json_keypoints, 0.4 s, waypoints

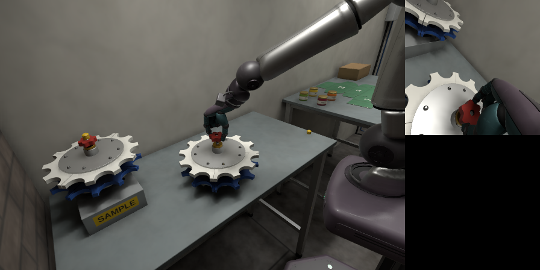R 499 111 1021, 0 0 -100, 100 -2 0, 21, tips 14 22 124, 15 70 125, 6 45 63, -10 43 56, -22 42 51. Base. Camera 128 619 1374, 57 -67 -48, -79 -61 -8
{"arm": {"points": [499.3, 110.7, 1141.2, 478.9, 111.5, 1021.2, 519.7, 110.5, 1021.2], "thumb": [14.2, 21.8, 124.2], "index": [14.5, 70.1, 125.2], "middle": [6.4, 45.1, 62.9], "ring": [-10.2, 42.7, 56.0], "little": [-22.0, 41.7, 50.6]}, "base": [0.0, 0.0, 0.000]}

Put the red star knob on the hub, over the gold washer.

{"arm": {"points": [499.2, 111.2, 1128.9, 486.5, 111.9, 1008.9, 512.2, 111.2, 1008.9], "thumb": [16.1, 35.6, 121.6], "index": [17.0, 57.0, 122.2], "middle": [6.4, 45.1, 62.8], "ring": [-10.6, 42.2, 55.8], "little": [-21.4, 41.3, 50.9]}}
